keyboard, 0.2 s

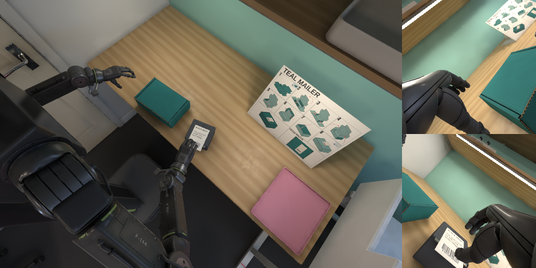R -53 794 230, 21 81 54, 28 -58 76, 35, tips 13 15 105, 17 65 106, 4 62 105, -11 62 102, -23 61 91. L -357 781 556, 36 91 19, -80 41 -43, 79, tips 13 6 104, 18 -85 106, 4 -85 105, -11 -86 102, -23 -85 87. Base. Camera 1736, 1 94 34, 100 -1 0

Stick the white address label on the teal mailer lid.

R> f9 s14 i4 e1 l2 x11 thumb 0 2 0 index 0 -1 0 little 0 -1 0
